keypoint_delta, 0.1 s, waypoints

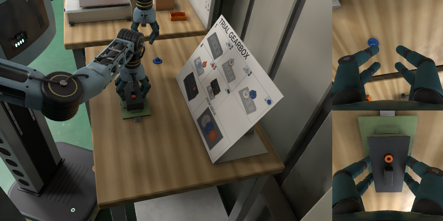R -91 728 762, -1 100 1, -97 -1 -22, 52, tips 19 -32 130, 19 36 131, -19 36 131, -19 -32 131. L -59 647 993, 0 100 0, -100 0 0, 30, tips 19 23 131, 19 -23 131, -19 -22 131, -19 23 131. Base. Camera 1589, 3 73 68, 100 -4 0

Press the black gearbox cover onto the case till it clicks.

R499507501486500494516501501t500533488i500449476m500449476r500548475 L500500501504501498495501498t500500499i500500500m500500500r500499500 B500500500
